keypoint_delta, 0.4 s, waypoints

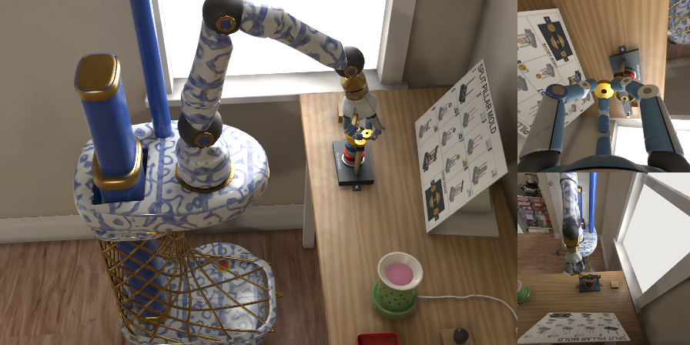R 256 1311 1278, 27 96 2, -67 17 72, 23, tips 0 -20 146, 17 10 146, -16 9 146. Base. Camera 1537, -2 75 66, 100 2 0

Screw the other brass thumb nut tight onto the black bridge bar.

R501492580479508528483503481t500512495i485492492m514492491 B500500500
